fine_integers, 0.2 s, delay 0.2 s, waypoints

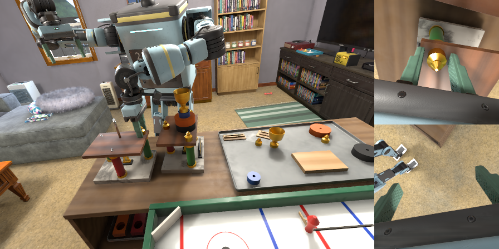R 361 -266 1200, 13 22 -97, 88 -47 1, 110. L 523 93 949, 0 0 -100, 99 15 0, 37. Base. Camera 1020 423 1301, -82 -25 -52, -23 97 -10
36137,-26620,119991,-25650,-15465,-3449,11000,52300,9265,94898,20419,23869,25,3670,0,0,0

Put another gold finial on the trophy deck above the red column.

36180,-26568,120055,-25736,-15389,-3422,11000,52330,9242,95515,13374,28416,49,3670,8,4,1
